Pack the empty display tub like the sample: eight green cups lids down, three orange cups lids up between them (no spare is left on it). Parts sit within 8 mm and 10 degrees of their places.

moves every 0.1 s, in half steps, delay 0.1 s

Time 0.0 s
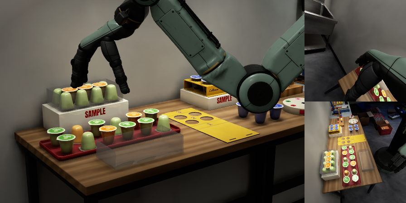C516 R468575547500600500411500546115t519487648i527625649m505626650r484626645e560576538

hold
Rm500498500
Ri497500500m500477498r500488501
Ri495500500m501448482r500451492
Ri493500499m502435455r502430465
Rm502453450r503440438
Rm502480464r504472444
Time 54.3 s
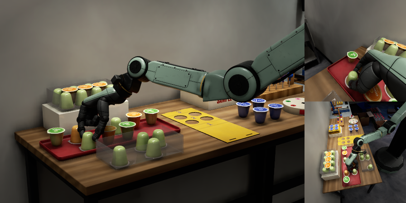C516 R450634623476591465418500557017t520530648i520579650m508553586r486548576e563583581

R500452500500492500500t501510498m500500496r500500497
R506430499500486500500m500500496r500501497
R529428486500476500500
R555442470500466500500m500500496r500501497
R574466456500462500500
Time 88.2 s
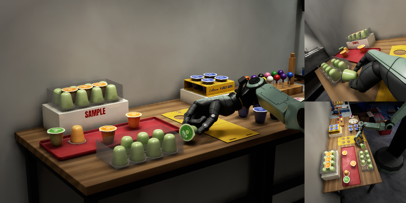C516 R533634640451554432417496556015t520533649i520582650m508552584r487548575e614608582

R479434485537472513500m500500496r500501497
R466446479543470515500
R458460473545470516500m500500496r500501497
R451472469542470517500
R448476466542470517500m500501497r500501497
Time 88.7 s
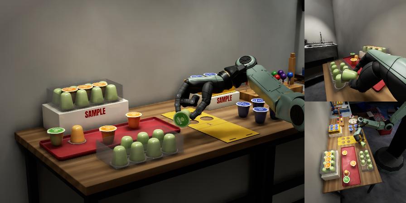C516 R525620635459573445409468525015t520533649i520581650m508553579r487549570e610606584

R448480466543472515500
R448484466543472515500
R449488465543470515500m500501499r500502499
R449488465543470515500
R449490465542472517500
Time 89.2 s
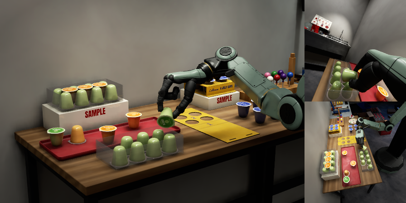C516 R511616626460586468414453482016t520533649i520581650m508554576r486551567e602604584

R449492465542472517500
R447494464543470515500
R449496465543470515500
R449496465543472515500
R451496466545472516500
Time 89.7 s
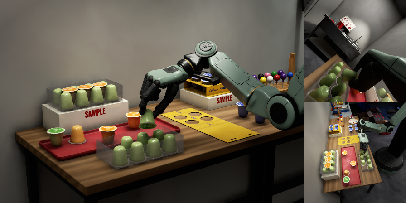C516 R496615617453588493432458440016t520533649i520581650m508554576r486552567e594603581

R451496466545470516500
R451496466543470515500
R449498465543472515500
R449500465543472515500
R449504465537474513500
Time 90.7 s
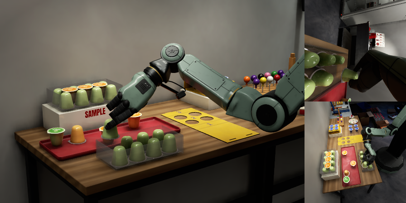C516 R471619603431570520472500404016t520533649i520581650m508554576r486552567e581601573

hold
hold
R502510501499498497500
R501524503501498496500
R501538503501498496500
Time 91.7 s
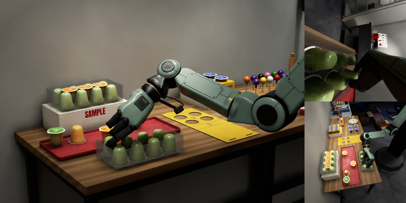C516 R470632603433572518474500403017t520532649i520582650m508554576r486552567e581601573

R499510502
R500504500t500499500
Ri500501500
Rt501497500i500502500
hold
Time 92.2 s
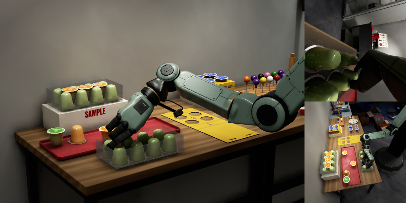C516 R470634603433572518474500403019t519531649i520584650m508554576r486552567e581601573

hold
Rt501498500
hold
R502498501t501498500
R503492499i500499500
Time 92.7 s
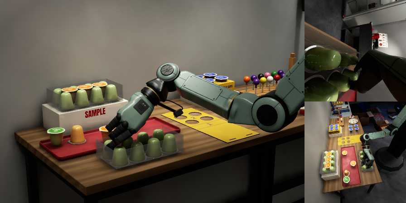C516 R470634603433572518474500403022t519529649i520585650m508554576r486552567e581601573

R506480502498506499500i500498500
R508466506491520492500m500500501r500500501
R505462513486532485500t500497500i500502500m500499506r500498505
R495472525482542483500t499494500i499507500m500500507r500499506
R488482535479548481500t499491500i499510500m500500507r500499506
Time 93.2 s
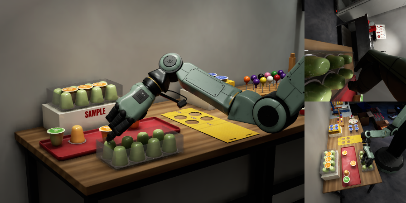C516 R472627606443579524457496410024t520526649i520585650m508554579r487551570e582601572

R484486540479550481500t500489500i500511500m500501505r500499506
R483488542479550481500t500492500i500508500r500498505
R483490542478550482500m500499505r500498505
R483490542479550481500m500498504
R483492542479550481500
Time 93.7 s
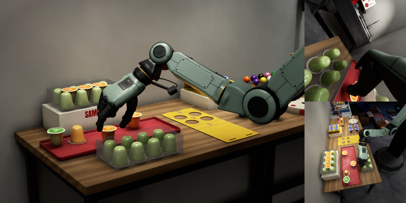C516 R469625617472592526419491442042t520514649i519598650m508553588r487548579e575596576

R483494542481548482500
R486494539484542484500
R488494535487534486500
R490494529491522492500
R492496522495512497500
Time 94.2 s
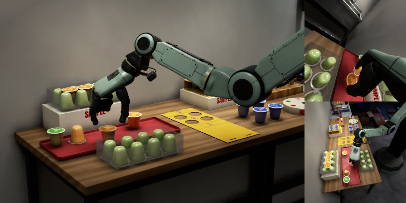C516 R465623628496599516402499479042t520514649i519598650m508552589r487548580e566586581

R498498511
hold
hold
R500500500
R499506502
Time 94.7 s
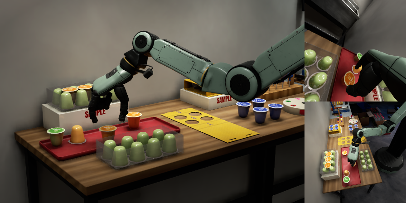C516 R465623630497599515402500482042t520514649i519598650m508552589r487548580e564583583

R499520504
R498532506
R498542506
R498540506t500503500i500497500
R499530504t500505500i500495500
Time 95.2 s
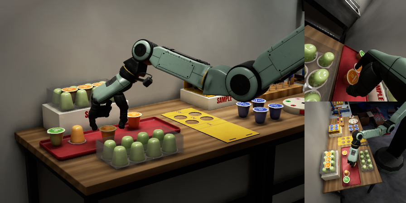C516 R464631631497599515402500482042t520514649i519598650m508552589r487548580e564583583

R501518503t500505500i500495500
R502510501t500504500i500495500
R502506501t500504500i500495500
Rt500504500i500495500
Rt500504500i500495500
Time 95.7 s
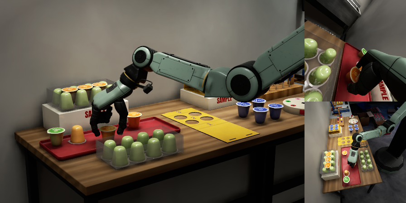C516 R465635632497599515402500482032t519521649i519590650m508552589r487548580e565583583

Rt500504500i500495500
Rt500504500i500495500
Rt500504500i500495500
Rt500501500i500498500
Rt501505499i501494499m500500499r500500498
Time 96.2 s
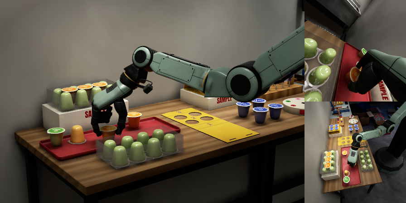C516 R464635632497599515402500482025t519525649i519586650m508552589r487548580e565583583

R500496500t500509498i501491498m500500496r500500496
R500486500t500510498i501490498
R500466500500496500500t500510498i501489498m500500496r500500496
R501440498500490500500m500500496r500500497
R512426489500484500500t501509499m500500496r500500497
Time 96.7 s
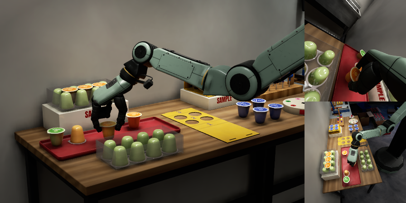C516 R464629632497599515402500480022t519527648i520584650m508552584r487548575e565583584

R538432470501476498500m500500496r500501497
R560454449500470500500
R574482435498468499500m500500496r500501497
R578502432498470496500
R574510439499474497500m500501497r500501497
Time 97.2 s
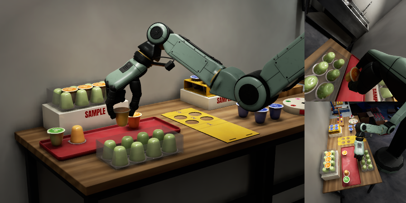C516 R478616620492599515410499456022t519527648i520583650m508552578r487550570e570589582

R558510450498480499500
R542508463497488498500
R525506478m500501499r500502499
R511504491
R502502497498498499500
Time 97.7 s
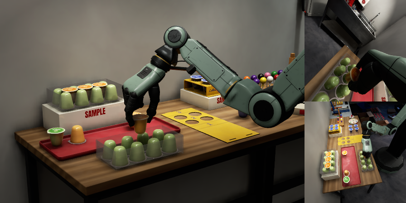C516 R490618610491599514416500446023t519527648i520583650m508554576r487551568e579598576

hold
hold
R500510500502500501500
R501524498502500504500
R501542498501500506500
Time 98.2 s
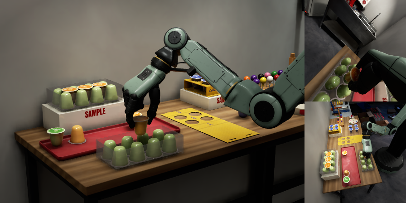C516 R490620609490599514417499445023t519527648i520583650m508554576r487552567e580599575

R500552500501502506500
R500550500
R501544498t501507499i501493499
R500530500t500502500i500498500
R501520498t500499500i500501500
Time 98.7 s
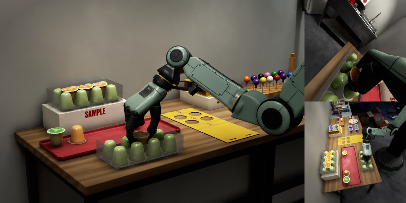C516 R490633609488598514416497445023t520526649i520584650m508554576r487552567e585603572

R500510500
R500504500t500499500
Rt500499500i500501500
Rt500497500i500503500
Rt500493500i500508500m500499504r500498503
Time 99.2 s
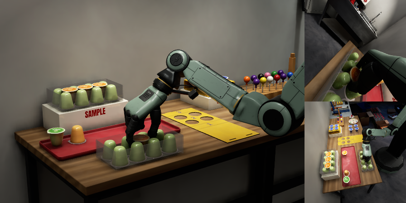C516 R490635609487598514416497445026t519525649i520586650m508554576r487552567e585603571

Rt500490500i500510500m500498508r500497507
Rt500494500m500498509r500497508
Rm500499508r500498508
Rm500500506
R500496500r500500504
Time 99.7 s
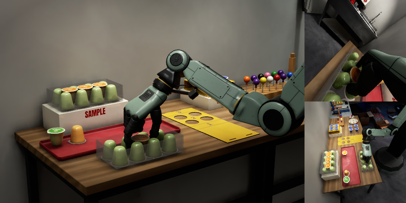C516 R490635609487598514416497445039t519516649i520596650m508552586r487548577e585603571

R501490498m500501502
R502478501
R500460507500504500500m500500501
R496454527498516499500t500498500i500502500
R492466560498532499500
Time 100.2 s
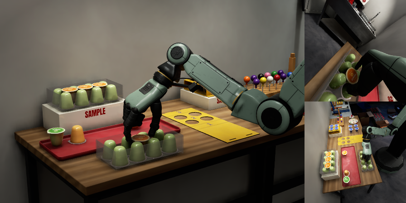C516 R490628611488598515415497448039t519516649i520596650m508552589r487549580e584603572

R487480586498544499500
R486490597498548499500
R484494601499550497500
R484496601499552497500
R487496600501552498500
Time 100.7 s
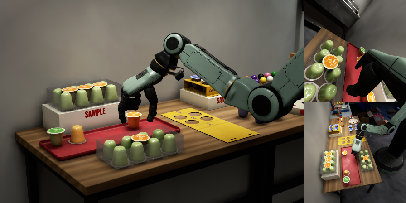C516 R487624635497599515401499489042t519514649i520598650m508552590r487549580e580596580

R487496600501550498500
R486496595500546500500
R487496586503538499500
R490496568503526499500
R493498546502514501500
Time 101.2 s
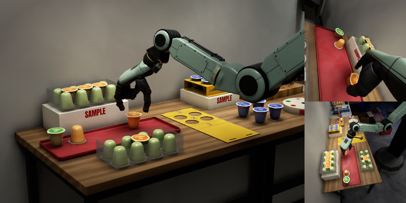C516 R484623661505599514405501530042t519514649i520598650m508552590r487549580e573585590

R496500527
R499500512
hold
hold
hold
R502514501
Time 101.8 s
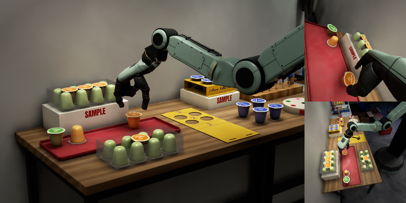C516 R483623666505599514406500534042t519514649i520598650m508552590r487549580e571581593

R502530504
R504542505
R503542507t500502500i500498500
R502534504t500505500i500495500
R502522504t500505500
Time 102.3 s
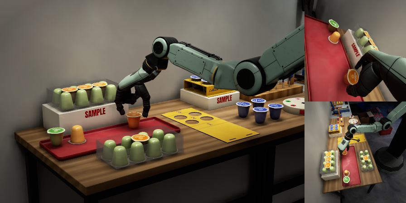C516 R483631667505599514406500534041t519514649i520597650m508552590r487549580e572582593

R502514501t500505500i500495500
R500508500t500504500i500495500
R500504500t500504500i500495500
Rt500503500i500495500
Rt500504500i500495500
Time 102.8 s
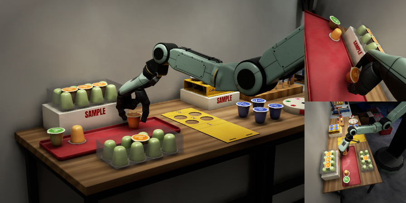C516 R484635668505599514406500534030t519522649i520590650m508552590r487549580e572582593

Rt500504500i500495500
Rt500504500i500495500
Rt500502499i500497499
R500496500t501506499i501493499m500500497r500500497
R500488500t501509498i501490498m500499496r500500496
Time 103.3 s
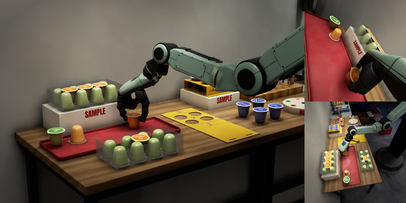C516 R484635668505599514406500534026t519524649i520586650m508552590r487549580e572582593

R499476494501502498500
R498462472501506498500t501510499i501490498m500500496r500500497
R494454442500514500500m500500496r500500497
R491460414500522500500m500500496r500500497
R489468396500530500500m500500496r500501497
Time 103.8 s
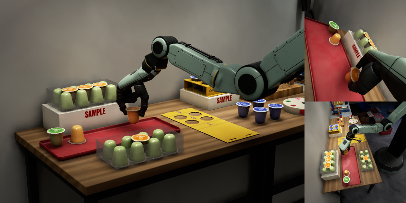C516 R483627661506599514408500539023t520526648i520584650m508552583r487549574e572586589

R489474388501532498500m500500496r500501497
R489474388499532497500
R489474388498534499500m500501497r500501497
R489474388498534499500
R489474388499532497500
